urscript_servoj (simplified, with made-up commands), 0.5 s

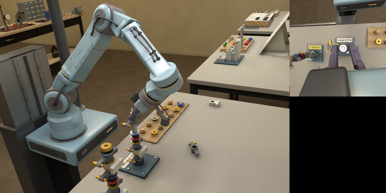R joints -24 37 -41 97 -33 114 113, 455 -51 221, -66 -11 -75, -17 99 0, 26. Torso joints 542. Base. Camera 911 -698 666, -47 77 -43, 87 49 -9
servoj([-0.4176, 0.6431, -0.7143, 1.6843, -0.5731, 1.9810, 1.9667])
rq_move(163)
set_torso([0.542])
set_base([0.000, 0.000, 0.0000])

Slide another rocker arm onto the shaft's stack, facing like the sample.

servoj([-0.4143, 0.6964, -0.7087, 1.7218, -0.4843, 1.8704, 2.0140])
rq_move(195)
